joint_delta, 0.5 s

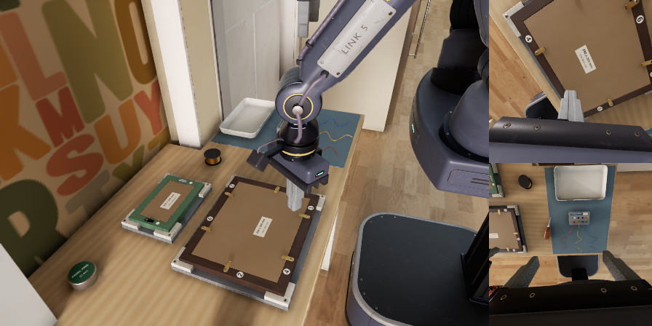R joints -46 38 -11 75 -9 79 39, 444 46 307, 0 0 -100, 0 -100 0, 110. L joints 15 29 -13 110 -21 35 44, 391 375 72, 0 0 -100, 80 -60 0, 0. Torso joints 461. Camera 300 843 532, 30 -74 -61, -94 -34 -5

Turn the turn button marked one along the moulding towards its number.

L519552505503488442474500
